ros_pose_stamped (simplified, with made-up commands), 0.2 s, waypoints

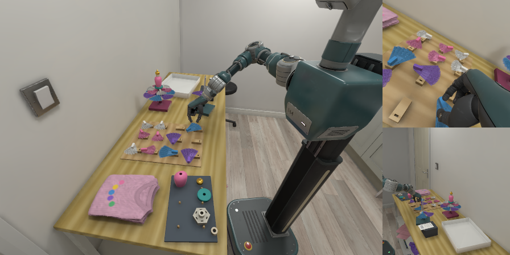R 426 -298 99, 4 24 -97, 98 -19 -1, 7, tips 15 31 124, 16 63 126, 7 43 74, -10 40 66, -22 39 60. Base. Camera 534 480 634, -9 -80 -60, -99 10 2
pose: {position: {x: 0.4257, y: -0.2978, z: 0.0987}, orientation: {x: -0.767, y: -0.630, z: -0.094, w: 0.081}}
gripper: {position: 0.0075}
thumb: {thumb_x: 0.0149, thumb_y: 0.0307, thumb_z: 0.1241}
index: {index_x: 0.0156, index_y: 0.0632, index_z: 0.1256}
middle: {middle_x: 0.0066, middle_y: 0.0432, middle_z: 0.0741}
ring: {ring_x: -0.0100, ring_y: 0.0398, ring_z: 0.0662}
little: {little_x: -0.0217, little_y: 0.0389, little_z: 0.0596}
base: {forward: 0.0000, left: 0.0000, turn_left: 0.000}

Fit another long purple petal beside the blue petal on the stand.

pose: {position: {x: 0.4862, y: -0.2700, z: 0.0963}, orientation: {x: -0.741, y: -0.658, z: -0.100, w: 0.089}}
gripper: {position: 0.0077}
thumb: {thumb_x: 0.0151, thumb_y: 0.0310, thumb_z: 0.1241}
index: {index_x: 0.0149, index_y: 0.0635, index_z: 0.1254}
middle: {middle_x: 0.0065, middle_y: 0.0433, middle_z: 0.0734}
ring: {ring_x: -0.0101, ring_y: 0.0398, ring_z: 0.0661}
little: {little_x: -0.0215, little_y: 0.0389, little_z: 0.0597}
